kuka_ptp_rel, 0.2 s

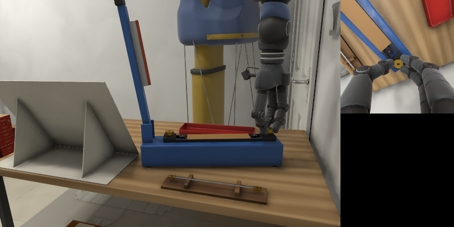R joints 20 89 -43 87 -67 0 10, 496 -860 110, 0 0 -100, 22 98 0, 14, tips 0 -19 176, 15 17 178, -15 18 177. Torso joints 909. Base. Camera 694 -1597 356, -57 78 -27, 81 58 -4

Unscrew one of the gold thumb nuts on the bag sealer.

PTP_REL {A1 -0.08, A2 0.25, A3 -0.15, A4 0.17, A5 0.64, A6 0.21, A7 -20.19}
GRIP(0.4)
